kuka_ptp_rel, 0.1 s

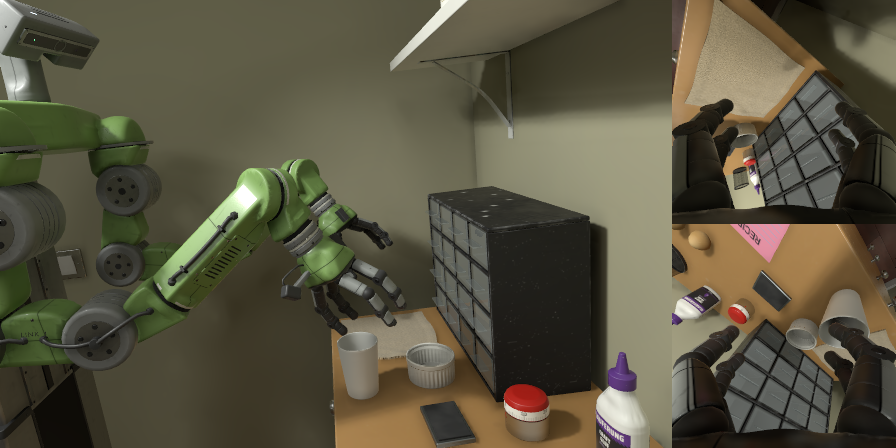R joints -9 -27 96 59 135 120 10, 565 -140 179, 53 1 -85, -62 69 -37, 100, tips 18 -58 147, 18 58 147, -18 58 147, -18 -58 147. L joints 6 -15 82 63 149 123 -11, 594 200 171, 53 -14 -84, 74 56 37, 114, tips 18 65 147, 18 -65 147, -18 -65 147, -18 65 147. Torso joints 769. Camera 530 -804 471, 0 98 -20, 99 -3 -12

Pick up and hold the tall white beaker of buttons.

R: PTP_REL {A1 -1.85, A2 -2.64, A3 -0.06, A4 2.85, A5 -0.93, A6 -1.66, A7 -6.68}
R: GRIP(100.1)
L: PTP_REL {A1 -1.21, A2 -2.35, A3 -0.11, A4 1.94, A5 0.23, A6 -2.98, A7 -6.16}
L: GRIP(114.3)
